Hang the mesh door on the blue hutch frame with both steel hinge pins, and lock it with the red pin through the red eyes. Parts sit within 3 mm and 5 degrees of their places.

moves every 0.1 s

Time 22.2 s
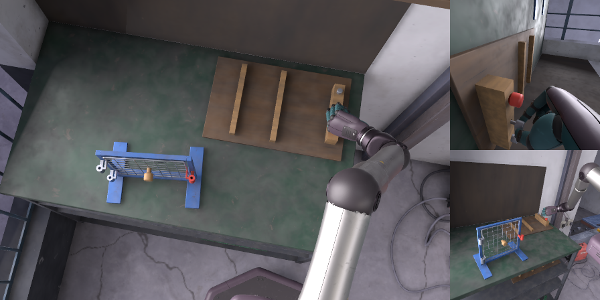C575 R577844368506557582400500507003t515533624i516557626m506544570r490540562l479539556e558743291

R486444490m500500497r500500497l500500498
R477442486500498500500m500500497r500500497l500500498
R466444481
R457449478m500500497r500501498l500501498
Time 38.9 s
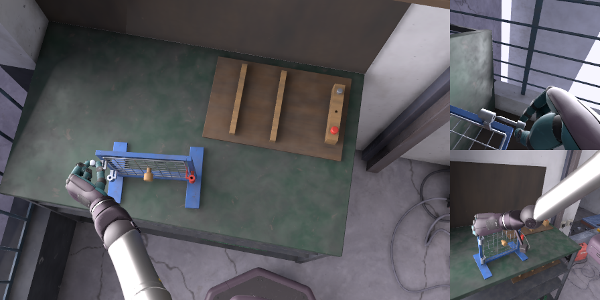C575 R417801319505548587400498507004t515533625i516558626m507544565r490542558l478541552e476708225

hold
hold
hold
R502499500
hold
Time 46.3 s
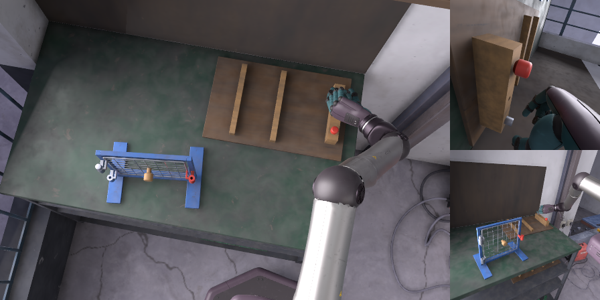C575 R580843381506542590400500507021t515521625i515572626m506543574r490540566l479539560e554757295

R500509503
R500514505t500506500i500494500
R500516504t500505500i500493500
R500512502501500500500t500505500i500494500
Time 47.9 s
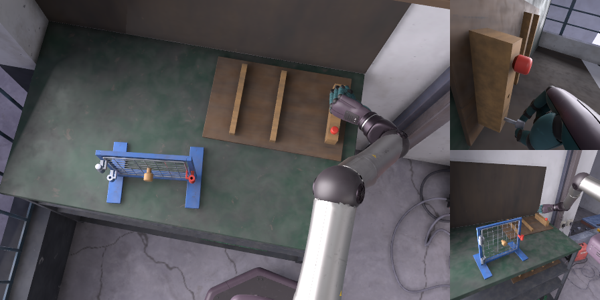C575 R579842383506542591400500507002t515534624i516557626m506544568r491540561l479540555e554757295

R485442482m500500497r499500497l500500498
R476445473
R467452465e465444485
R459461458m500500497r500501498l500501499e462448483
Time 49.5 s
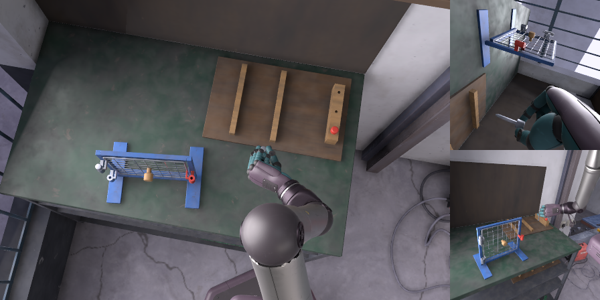C575 R521813331503542591400500504003t515534624i516558626m506545563r490543556l478542551e516708269

R441498455500495500500
R439500458500495500500
R437502461499495500500e471493476
R435503463499495501500
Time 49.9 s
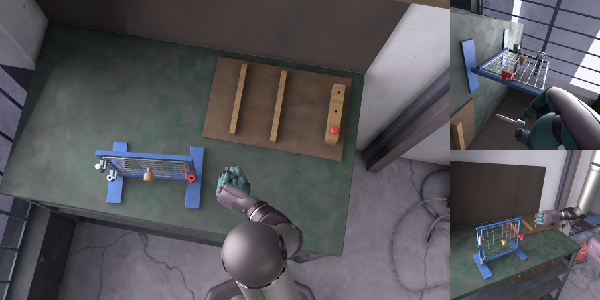C575 R499813317498542591400500498003t515534624i516558626m506545563r490543556l478542551e509704261

R434504466500496501500
R434506469500497500500
R432507475500498500500
R431510482
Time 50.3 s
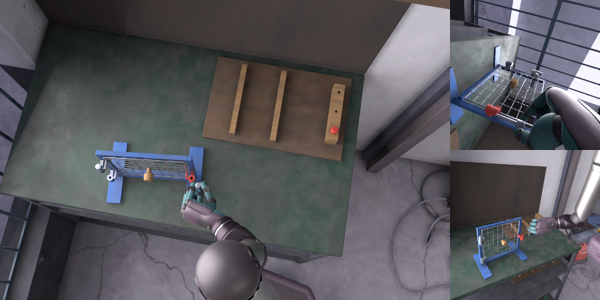C575 R477815308495542590400500495003t515534624i516558626m506545563r490543556l478542551e499704254

R429512489500500500500
R428514495500501500500
R427515499500502500500
R428516503500504501500
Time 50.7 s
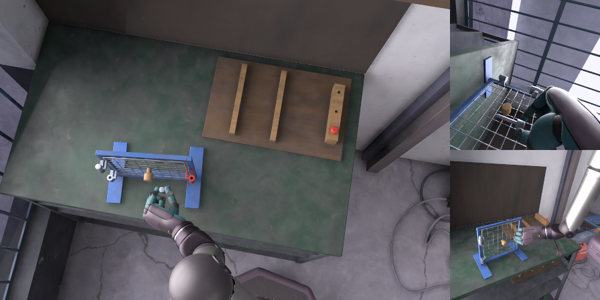C575 R454820307497542591400501496003t515534624i516558626m506545563r490543556l478542551e488707249

R428517507500505501500
R429517511500505501500
R430518514500506500500
R435517518500505500500
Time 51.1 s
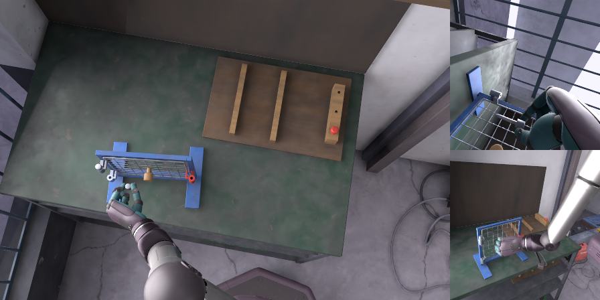C575 R432826311502542591400500502003t515534624i516558626m506545563r490543556l478542551e477715246

R444516521500505500500
R458512522
R474508522500502500500
R487503518
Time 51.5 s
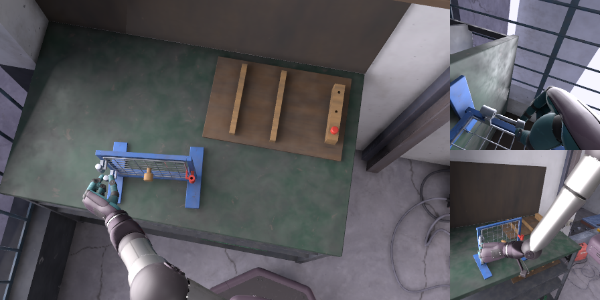C575 R419830317506543590400501506003t515534624i516558626m506545563r490543556l478542551e470724246

R496500512500501501500
hold
R501499501
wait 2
R501500501
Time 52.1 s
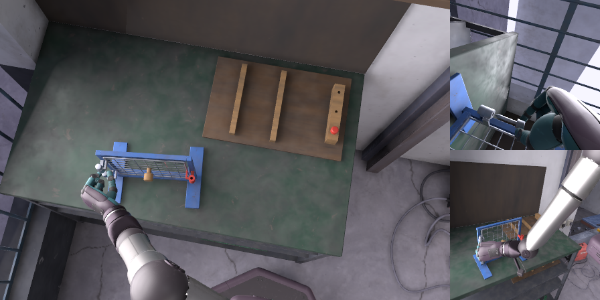C575 R418831320506543590400500507003t515534624i516558626m506545563r490543556l478542551e470725247

R501501502501500501500
R501502502
R501503501
R501505500
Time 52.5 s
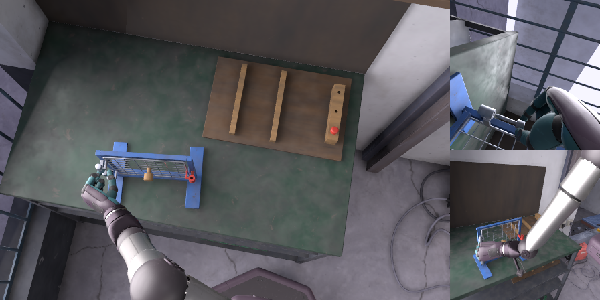C575 R418831320506542591400499507003t515534624i516558626m506545563r490543556l478542551e470726248

R501508499
R501512499
R501516499
R501519499
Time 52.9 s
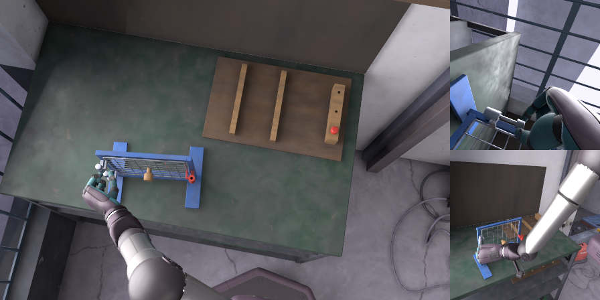C575 R418835320506542591400499507003t515534624i516558626m506545563r490543556l478542551e469729249

R501520499
R501518499
R501514499
R501510499
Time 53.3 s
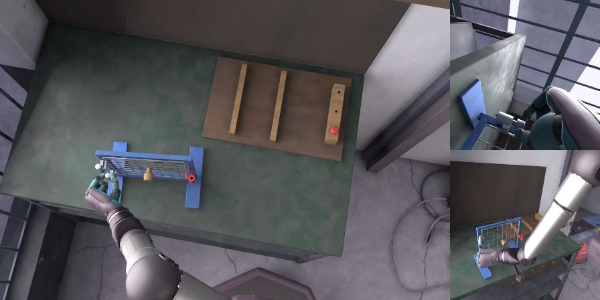C575 R418841320506542591400499507003t515534624i516558626m506545563r490543556l478542551e467734250

R501506499
R501503500
hold
hold
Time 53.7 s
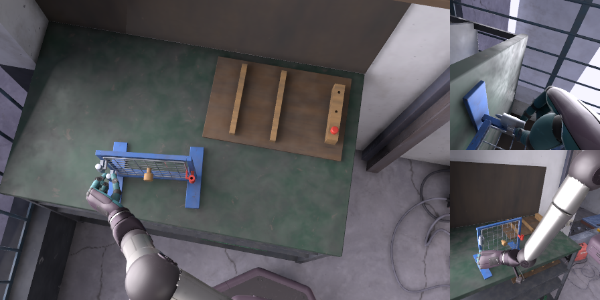C575 R418842320506542591400499507003t515534624i516558626m506545563r490543556l478542551e466735251

Rt501509498i501491497
R501499499t500503499i500497499
Rt500499500i500501500
R501497498t500497500i500503500
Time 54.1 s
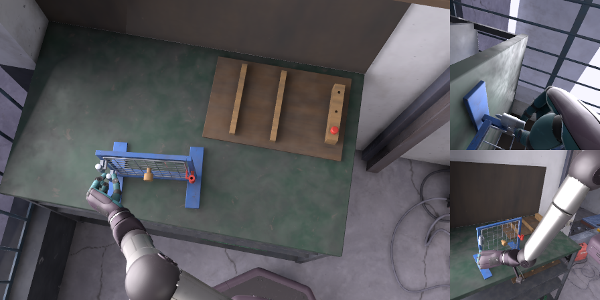C575 R418842320506542591400499507005t515532624i516559626m506545563r490543556l478542551e466735251

R502493493t500495500i499505500
R505488486t500484499i499518499m500498503r500500503l501498502
R515482477500501500500t500488500i499515500m500499503r500499504l501498505
R527478472499502500500i500510500m500499507r500498507l500499504
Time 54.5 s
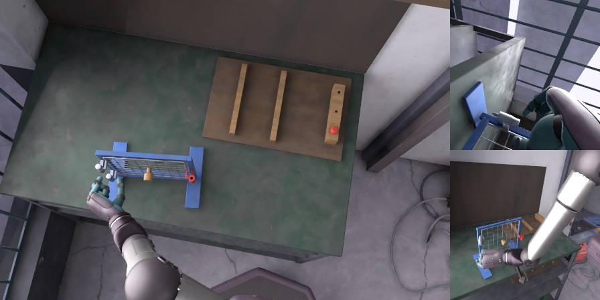C575 R420839316506542590400499507025t515519624i515574625m506544566r490542559l479540554e467732249

R541474471499503500500m500500506r500499504l500499503
R552473473498504500500m500500506r500501503l500500502
R560474477498504500500m500500505r500500502
R565475481498505501500l500500502
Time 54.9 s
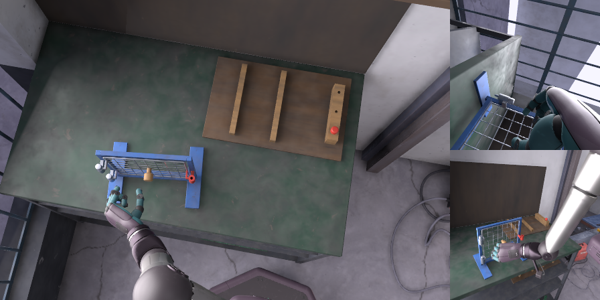C575 R436831307509544589401499511026t515518624i515575626m506543573r490541564l478540557e472721245

R568478487498505501500r500500502
R569480492497506501500r500500502l500500502
R570483500497507500500r500499501
R570486506496508500500r500499501l501500501
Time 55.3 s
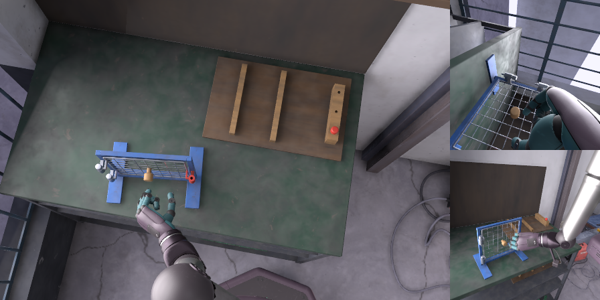C575 R458825305514547587401498517026t515518624i515575626m506543574r490541566l478539559e481711245

R570490513496508500500
R569493517496507501500
R569496522496507501500
R568498525496507501500
